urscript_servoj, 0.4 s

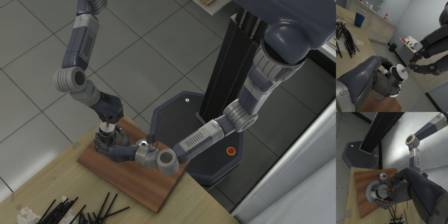R joints 16 79 -86 59 110 -90 -113, 498 -26 213, 19 11 -98, -88 46 -12, 7, tips 15 36 124, 24 59 125, 7 58 125, -10 43 55, -22 42 51. L joints -1 11 -2 73 77 -56 -9, 509 -16 130, -12 -94 -31, -99 12 0, 54, tips 15 -12 124, 24 -81 126, 6 -83 125, -10 -40 66, -22 -39 60. Torso joints 623. Base. Camera 758 473 1363, -34 -31 -89, -79 60 9
servoj([0.2749, 1.3872, -1.4941, 1.0385, 1.9277, -1.5675, -1.9779]) # right
rq_move(236) # right
set_thumb([0.015, 0.036, 0.124]) # right
set_index([0.024, 0.059, 0.125]) # right
set_middle([0.007, 0.058, 0.125]) # right
set_ring([-0.010, 0.043, 0.055]) # right
set_little([-0.022, 0.042, 0.051]) # right
servoj([-0.0122, 0.1943, -0.0308, 1.2664, 1.3503, -0.9729, -0.1638]) # left
rq_move(111) # left
set_thumb([0.015, -0.012, 0.124]) # left
set_index([0.024, -0.081, 0.126]) # left
set_middle([0.006, -0.083, 0.125]) # left
set_ring([-0.010, -0.040, 0.066]) # left
set_little([-0.022, -0.039, 0.060]) # left
set_torso([0.623])
set_base([0.000, 0.000, 0.0000])

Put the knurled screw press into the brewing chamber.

rq_move(255) # right
set_thumb([0.015, 0.054, 0.117]) # right
set_index([0.022, 0.050, 0.122]) # right
set_middle([0.006, 0.048, 0.120]) # right
set_ring([-0.010, 0.044, 0.055]) # right
servoj([-0.0124, 0.1945, -0.0303, 1.2660, 1.3509, -0.9728, -0.1649]) # left
rq_move(156) # left
set_thumb([0.016, -0.025, 0.123]) # left
set_index([0.023, -0.074, 0.125]) # left
set_middle([0.006, -0.076, 0.124]) # left
set_ring([-0.010, -0.040, 0.064]) # left
set_little([-0.021, -0.040, 0.058]) # left
